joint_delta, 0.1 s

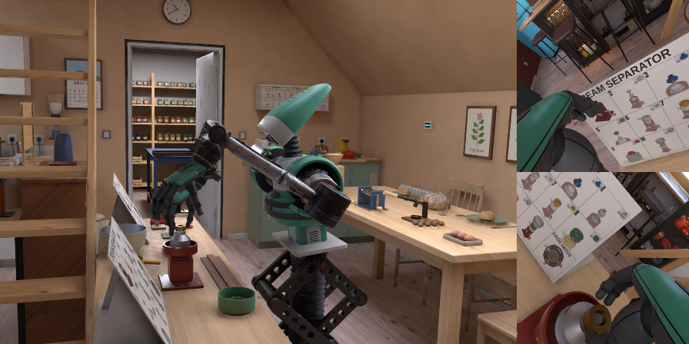R joints 130 32 -114 123 73 -57 77, 440 8 208, 1 0 -100, 93 38 1, 40, tips 15 19 124, 23 75 126, 6 74 125, -10 42 59, -22 40 53. L joints 81 79 -45 109 74 -90 36, 490 391 330, 0 0 -100, -98 -20 0, 96, tips 15 12 123, 21 -106 124, 4 -106 125, -13 -107 122, -28 -104 102. Torso joints 244. Base. Camera 627 1655 598, -26 -96 -12, -96 26 2

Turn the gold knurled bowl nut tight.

R472564503479595625175501t500499500i500501500m500501500r500500502l501499503 L501500500499500499499500 T499 B500500500
